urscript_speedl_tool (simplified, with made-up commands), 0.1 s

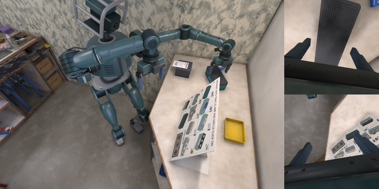R 14 494 530, 0 100 0, 82 0 57, 110. L 504 737 861, 0 100 0, 100 0 5, 105. Base. Camera 830, -4 74 67, 100 6 0

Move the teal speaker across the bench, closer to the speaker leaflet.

right: speedl(in_tool([0.000, 0.000, 0.000, 0.00, 0.00, 0.00]), a=5)
right: rq_move(0)
left: speedl(in_tool([0.001, 0.002, 0.131, 0.00, 0.00, 0.00]), a=5)
left: rq_move(12)
set_base([0.000, 0.000, 0.00])
